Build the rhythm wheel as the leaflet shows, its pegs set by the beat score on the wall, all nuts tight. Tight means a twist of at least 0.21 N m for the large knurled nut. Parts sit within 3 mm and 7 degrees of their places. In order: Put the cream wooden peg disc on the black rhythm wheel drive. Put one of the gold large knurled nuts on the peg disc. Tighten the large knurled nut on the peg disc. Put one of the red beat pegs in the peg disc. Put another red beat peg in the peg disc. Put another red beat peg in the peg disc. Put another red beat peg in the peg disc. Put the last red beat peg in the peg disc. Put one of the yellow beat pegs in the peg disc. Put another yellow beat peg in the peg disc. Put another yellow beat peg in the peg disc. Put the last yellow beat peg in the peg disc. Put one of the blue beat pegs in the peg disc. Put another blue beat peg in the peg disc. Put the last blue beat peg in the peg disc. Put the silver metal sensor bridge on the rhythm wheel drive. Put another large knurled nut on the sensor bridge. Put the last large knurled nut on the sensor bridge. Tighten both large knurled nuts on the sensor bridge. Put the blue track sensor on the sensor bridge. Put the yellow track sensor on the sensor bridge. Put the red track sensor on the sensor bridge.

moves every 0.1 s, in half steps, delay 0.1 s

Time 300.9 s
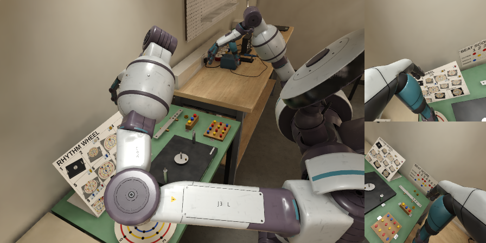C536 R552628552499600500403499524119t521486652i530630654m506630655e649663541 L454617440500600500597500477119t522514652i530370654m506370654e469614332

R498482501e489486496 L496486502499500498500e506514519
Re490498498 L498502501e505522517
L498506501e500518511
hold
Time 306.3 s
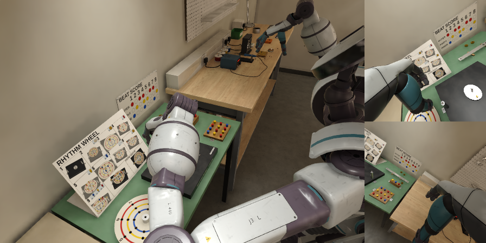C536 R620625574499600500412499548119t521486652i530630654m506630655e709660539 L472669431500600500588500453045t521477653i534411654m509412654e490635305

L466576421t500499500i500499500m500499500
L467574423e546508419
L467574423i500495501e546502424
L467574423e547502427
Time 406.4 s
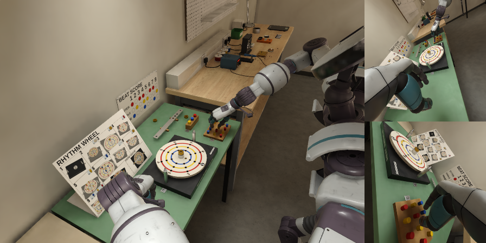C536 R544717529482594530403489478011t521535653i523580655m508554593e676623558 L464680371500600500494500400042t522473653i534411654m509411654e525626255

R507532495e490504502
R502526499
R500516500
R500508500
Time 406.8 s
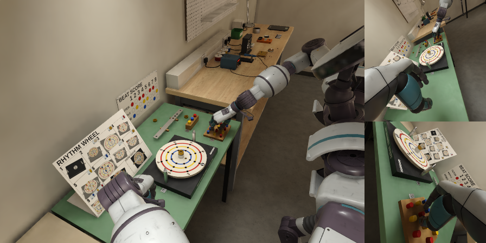C536 R545723529482594531403489478011t521535653i523580655m508554593e675624559 L464680371500600500494500400042t522473653i534411654m509411654e525626255

hold
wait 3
Rt500503500i500498500
Rt500506500i500495500
Ri501495500
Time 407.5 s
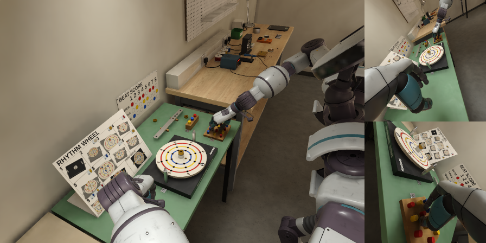C536 R545724529483594531403489478010t521536654i523580655m508554593e674625559 L464680371500600500494500400042t522473653i534411654m509411654e525626255

Rt501506500i501494500
Rt501506500i501495500
Ri500495500
Rt500502499i500498499
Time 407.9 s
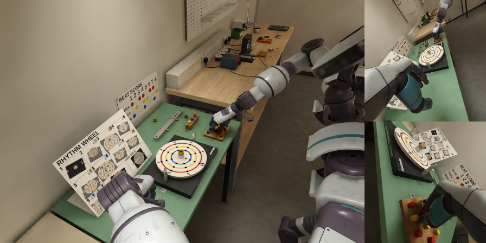C536 R545724529483594530403489478002t521542654i524574655m508554593e674625559 L464680371500600500494500400042t522473653i534411654m509411654e525626255

Rt501506498i501494498m500500498
Rt501508497i501492497m500499496
Rt501505498i501495498
Rt501504499i501496499m500500496
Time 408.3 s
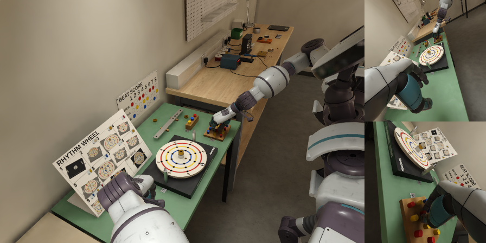C536 R545724529482594530403489478000t521543653i524573655m508554591e674625559 L464680371500600500494500400042t522473653i534411654m509411654e525626255

R500496500m500500496
R500488500m500500496
R500476500i500496499m500500496
R499464498
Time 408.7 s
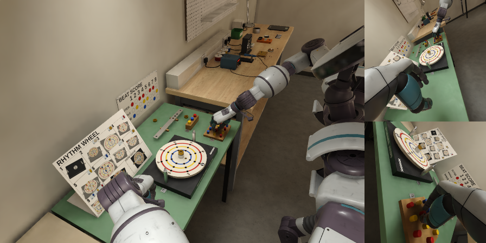C536 R545722529482594531403489478001t521542653i524573655m508554586e675624559 L464680371500600500494500400042t522473653i534411654m509411654e525626255

R497446497
R493430494499502498500
R484418487
R474412476e482470503
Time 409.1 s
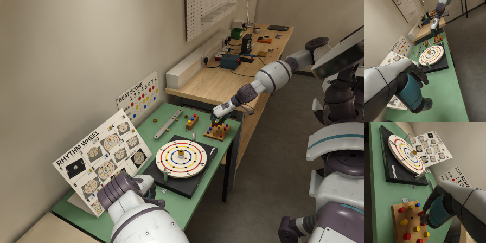C536 R544710528483594530403489479001t521542653i524573655m509554584e678622558 L464680371500600500494500400042t522473653i534411654m509411654e525626255

R463416464500502500500
R450420454502504499500
R439434444502504499500t500504499
R432448438500504500500e395460510
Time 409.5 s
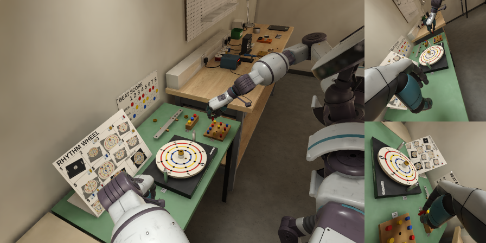C536 R536693520483594531403489480001t521542653i524573655m509554584e671616559 L464680371500600500494500400042t522473653i534411654m509411654e525626255

R427468431500504500500
R424480430500504500500
R423500428500504500500
R426518429500504500500e367496485
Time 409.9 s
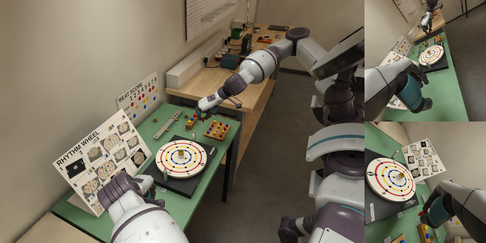C536 R521687506485594531402490483001t521542653i524573655m509554584e648610561 L464680371500600500494500400042t522473653i534411654m509411654e525626255

R430538432e375506482 Le502506499
R435552441501502502500t501505498i501495498m500501499e389520480
R454568454501502502500t501506498i501494498m500501498e414538483
R467568469501502502500t501507498i501493498m500501497e437540486
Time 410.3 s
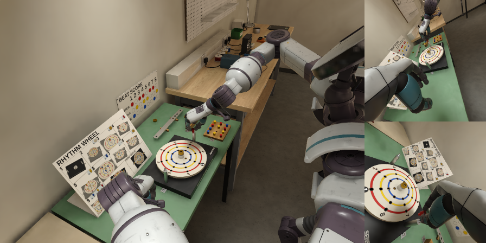C536 R507696493486594531402490486001t521542653i524573655m509555583e622611557 L464681371500600500494500400042t522473653i534411654m509411654e525627255

R484564483t501508498i501492498m500500497e461540491
R492552492t501509498i501491498m500500497e481534495
R498534501e492522497
R500518500t501506498i501495498e497512499
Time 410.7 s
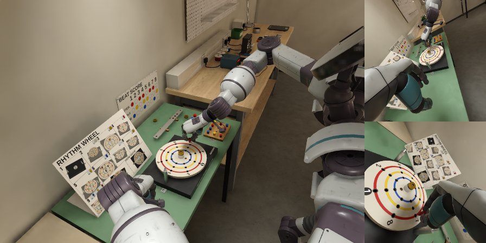C536 R503708490486594532401490486001t521543653i524573655m509555580e612618555 L464680371500600500494500400042t522473653i534411654m509411654e525627255

R502510499t500504499i500497499m500500501e500506500
Rm500500502
Rm500500503
Ri501496499
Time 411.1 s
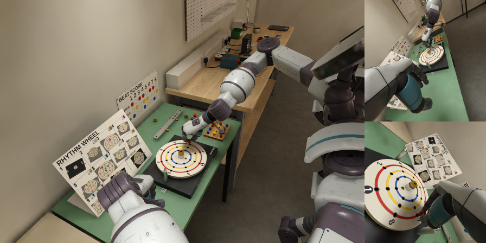C536 R503709490486594532402490486001t521543653i524574655m509555581e612619555 L464680371500600500494500400042t522473653i534411654m509411654e525627255

hold
hold
R504500498m500499501
R505500496
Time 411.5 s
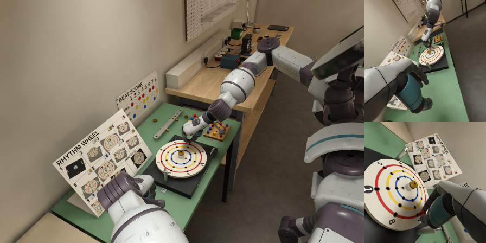C536 R503709490486594532402490486001t521543653i524574655m509555582e612620555 L464680371500600500494500400042t522473653i534411654m509411654e525627255

hold
R502500499
hold
R500504500
R500506500
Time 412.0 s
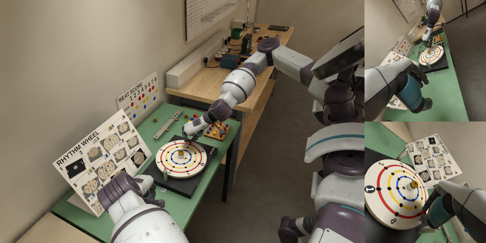C536 R504709490486594532402490486001t521543653i524574655m509554583e612620555 L464680371500600500494500400042t522473653i534411654m509411654e525627255

R500506500
R500506500
R500506500
R500508500
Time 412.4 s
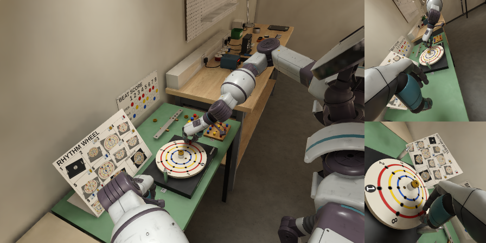C536 R504711490486594532402490486001t521543653i524574655m509554583e612621555 L464680371500600500494500400042t522473653i534411654m509411654e525627255

R502508499
R502508499
R502508499
R500506500
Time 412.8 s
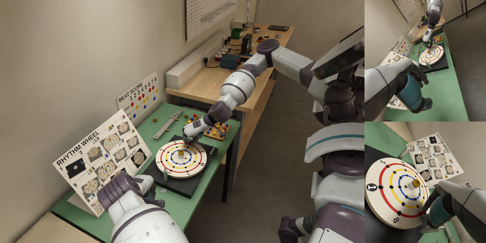C536 R504712490486594532402490486001t521543653i524574655m509554583e612622555 L464680371500600500494500400042t522473653i534411654m509411654e525627255

R500504500
hold
Rt501503499m500500501
hold
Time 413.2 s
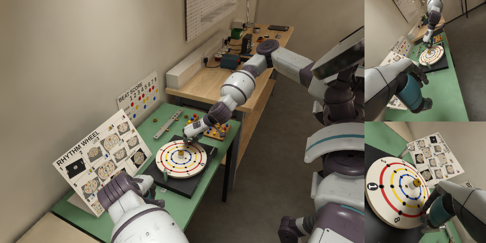C536 R504713490486594532402490486001t521543653i524574655m509554583e612622555 L464680371500600500494500400042t522473653i534411654m509411654e525627255

hold
Rt501502500i500498500
Rt500501500i500501500m500500499
Rt500499500
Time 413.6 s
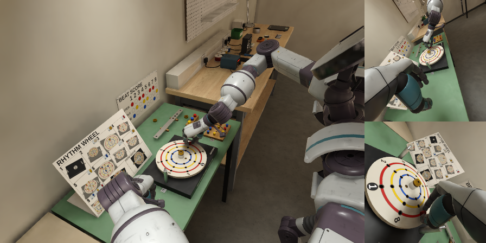C536 R504713490486594532402490486001t521542653i524574655m509554584e612622555 L464680371500600500494500400042t522473653i534411654m509411654e525627255

hold
R500500500t500499500i500501500
Rt500498500
Rt500494500i499506500m500500501
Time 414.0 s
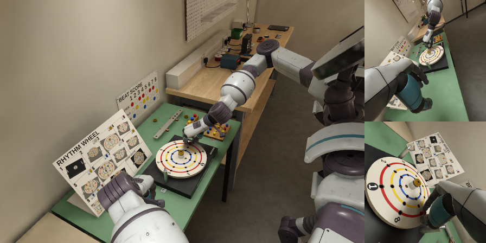C536 R504713490486594532402490486003t521541653i524575655m509554583e612622555 L464680371500600500494500400042t522473653i534411654m509411654e525627255

Rt500493500m500500503
Rt501495500m500501505
Rt501497500m500501505
R500498500m500501504
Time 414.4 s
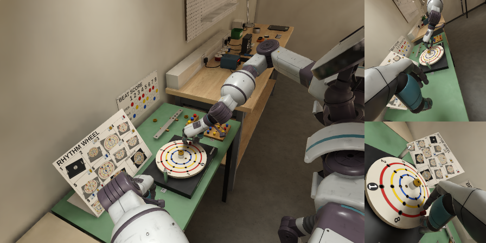C536 R504713490486594532402490486011t520536653i523581655m509554586e612622555 L464680371500600500494500400042t522473653i534411654m509411654e525627255

R500494500m500500503
R500488500m500500503
R500478500t500501500
R503464503m500500502e507474501
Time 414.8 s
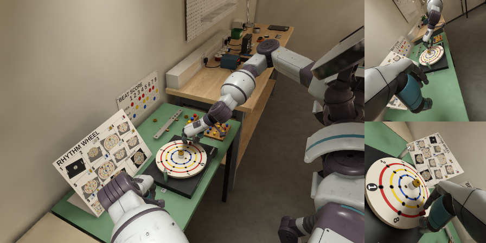C536 R504712490486594532402490486013t521535653i523581655m509555590e612622555 L464680371500600500494500400042t522473653i534411654m509411654e525627255

R506448508m500499502e514464503
R514438522e537460510
R528436540e564462516
R541442559500498500500e589464520
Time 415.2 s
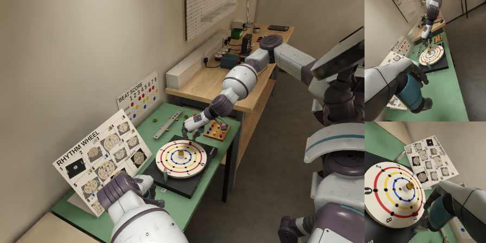C536 R506702491486594532402490486012t521535653i523581655m509554593e616616556 L464681371500600500494500400042t522473653i534411654m509411654e525627255

R553454577500496500500e613476521
R561470587e625490518
R564484594499496498500e629502512
R564502594499496498500e628508508
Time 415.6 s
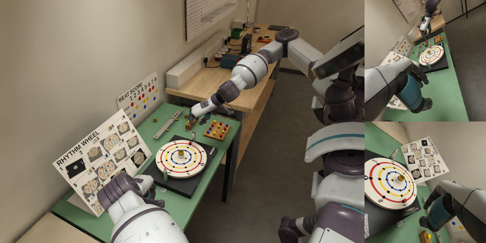C536 R516692506484594532402489484012t521536653i523581655m509554593e638611560 L464680371500600500494500400042t522473653i534411654m509411654e525626255

R562514593e618516501
R560526589500496500500e609524495
R557534587500496500500e601524491
R556560580e579526490
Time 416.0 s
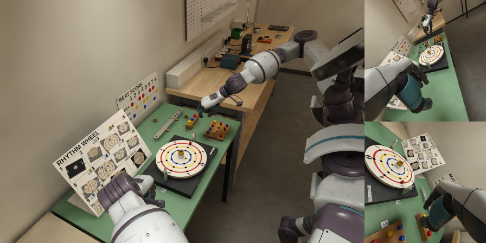C536 R528694525483594531402489481012t521536653i523581655m509554593e662614560 L464680371499600500494500400042t522473653i534411654m509411654e525627255

R547574569500498500500
R536584554500496500500
R524586535
R512578519e500532500
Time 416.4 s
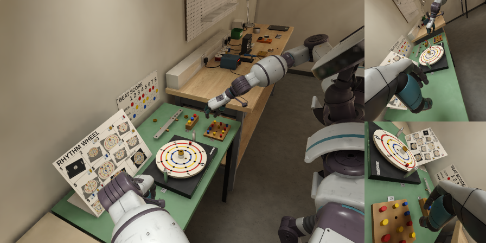C536 R539708539483594531403489479012t521536653i523581655m509554593e675619559 L464680371500600500494500400042t522473653i534411654m509411654e525627255

R505566507e490526502
R503548501
R500528500
R500516500
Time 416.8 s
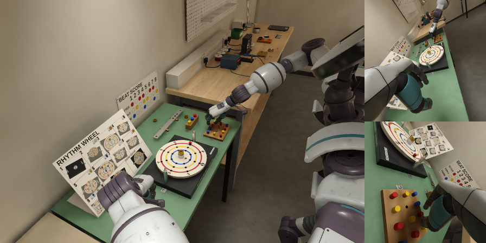C536 R540722542483594531403489478012t521536653i523581655m509554593e674624559 L464680371500600500494500400042t522473653i534411654m509411654e525627255

hold
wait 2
Ri500499500
hold
hold
